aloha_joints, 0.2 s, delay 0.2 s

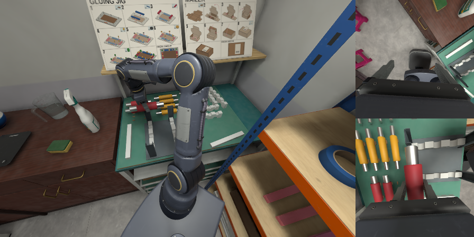R joints 18 13 9 89 -31 82 133, 412 -386 185, -10 -14 -99, -71 70 -2, 43. L joints -27 25 0 49 -19 114 20, 457 146 392, 0 0 -100, 0 -100 0, 110. Torso joints 478. Base. Head -58 49. Camera 14 -67 639, 35 -56 -75, -85 -53 0
[-0.475, 0.440, -0.006, 0.851, -0.338, 1.992, 0.352, 1.00, 0.307, 0.223, 0.161, 1.555, -0.538, 1.427, 2.319, 0.39, 0.478, 0.000, 0.000, 0.000, -1.011, 0.854]

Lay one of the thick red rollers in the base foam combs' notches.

[-0.473, 0.443, -0.006, 0.850, -0.339, 1.991, 0.350, 1.00, 0.394, 0.131, 0.091, 1.846, -0.544, 1.183, 2.285, 0.29, 0.478, 0.000, 0.000, 0.000, -1.008, 0.852]
